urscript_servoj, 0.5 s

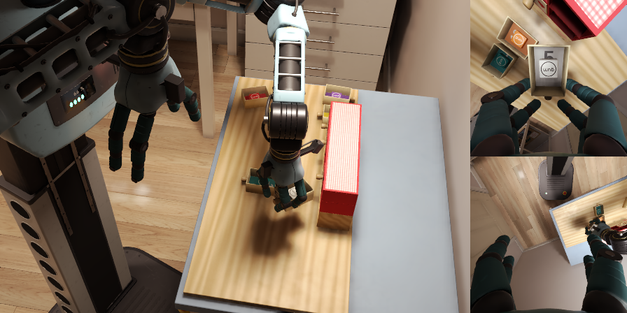R joints 132 38 -93 113 130 -98 -13, 336 -93 1312, 0 0 -100, 0 100 0, 112, tips 19 -66 131, 19 66 131, -19 66 131, -19 -66 131. L joints 58 50 -84 111 -115 79 33, 403 177 930, -1 -1 -100, 88 -48 0, 45, tips 18 30 131, 19 -31 131, -19 -20 129, -19 22 129. Torso joints 830. Base. Camera 718 -492 1873, -36 56 -74, 85 53 -1
servoj([2.2995, 0.6549, -1.6150, 1.9675, 2.2626, -1.7095, -0.2212]) # right
rq_move(0) # right
set_thumb([0.019, -0.066, 0.131]) # right
set_index([0.019, 0.066, 0.131]) # right
set_middle([-0.019, 0.066, 0.131]) # right
set_ring([-0.019, -0.066, 0.131]) # right
servoj([1.0150, 0.8798, -1.4672, 1.9359, -2.0107, 1.3840, 0.5789]) # left
rq_move(152) # left
set_thumb([0.018, 0.030, 0.131]) # left
set_index([0.019, -0.031, 0.131]) # left
set_middle([-0.019, -0.020, 0.129]) # left
set_ring([-0.019, 0.022, 0.129]) # left
set_torso([0.830])
set_base([0.000, 0.000, 0.0000])

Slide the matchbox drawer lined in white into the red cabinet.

servoj([1.0608, 1.0248, -1.5056, 2.0073, -1.9681, 1.3515, -0.0975]) # left
rq_move(186) # left
set_thumb([0.018, 0.024, 0.130]) # left
set_index([0.019, -0.022, 0.130]) # left
set_base([0.000, 0.000, -0.0001])
